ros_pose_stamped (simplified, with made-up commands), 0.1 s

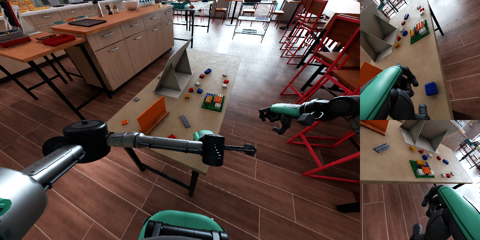R 508 -307 856, 0 1 -100, 86 50 1, 24, tips 16 20 106, 16 74 108, 6 43 74, -10 40 66, -21 39 59. L 406 -59 796, -1 -1 -100, -100 -5 1, 24, tips 16 -20 106, 16 -74 107, 6 -44 74, -10 -40 66, -22 -39 60. Base. Head 7 40. Camera 151 10 1264, 65 9 -75, 12 -99 -2
right_pose: {position: {x: 0.5083, y: -0.3067, z: 0.8562}, orientation: {x: -0.498, y: -0.867, z: -0.004, w: 0.001}}
right_gripper: {position: 0.0237}
right_thumb: {thumb_x: 0.0161, thumb_y: 0.0200, thumb_z: 0.1064}
right_index: {index_x: 0.0164, index_y: 0.0742, index_z: 0.1076}
right_middle: {middle_x: 0.0059, middle_y: 0.0431, middle_z: 0.0742}
right_ring: {ring_x: -0.0095, ring_y: 0.0399, ring_z: 0.0656}
right_little: {little_x: -0.0209, little_y: 0.0389, little_z: 0.0593}
left_pose: {position: {x: 0.4058, y: -0.0590, z: 0.7955}, orientation: {x: 0.725, y: -0.689, z: 0.000, w: 0.004}}
left_gripper: {position: 0.0239}
left_thumb: {thumb_x: 0.0164, thumb_y: -0.0199, thumb_z: 0.1063}
left_index: {index_x: 0.0164, index_y: -0.0741, index_z: 0.1072}
left_middle: {middle_x: 0.0062, middle_y: -0.0435, middle_z: 0.0743}
left_ring: {ring_x: -0.0101, ring_y: -0.0398, ring_z: 0.0663}
left_little: {little_x: -0.0215, little_y: -0.0390, little_z: 0.0599}
base: {forward: 0.0000, left: 0.0000, turn_left: 0.000}
head: {pan: 0.121, tilt: 0.697}

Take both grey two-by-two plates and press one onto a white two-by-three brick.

right_pose: {position: {x: 0.5086, y: -0.3063, z: 0.8561}, orientation: {x: -0.498, y: -0.867, z: -0.004, w: 0.001}}
right_gripper: {position: 0.0239}
right_thumb: {thumb_x: 0.0161, thumb_y: 0.0199, thumb_z: 0.1064}
right_index: {index_x: 0.0164, index_y: 0.0746, index_z: 0.1076}
right_middle: {middle_x: 0.0059, middle_y: 0.0431, middle_z: 0.0741}
right_ring: {ring_x: -0.0095, ring_y: 0.0399, ring_z: 0.0655}
right_little: {little_x: -0.0207, little_y: 0.0390, little_z: 0.0593}
left_pose: {position: {x: 0.4061, y: -0.0587, z: 0.7953}, orientation: {x: 0.725, y: -0.689, z: 0.000, w: 0.004}}
left_gripper: {position: 0.0241}
left_thumb: {thumb_x: 0.0162, thumb_y: -0.0203, thumb_z: 0.1063}
left_index: {index_x: 0.0159, index_y: -0.0741, index_z: 0.1071}
left_middle: {middle_x: 0.0062, middle_y: -0.0435, middle_z: 0.0745}
left_ring: {ring_x: -0.0101, ring_y: -0.0398, ring_z: 0.0664}
left_little: {little_x: -0.0213, little_y: -0.0390, little_z: 0.0600}
base: {forward: -0.0038, left: 0.0285, turn_left: -0.036}
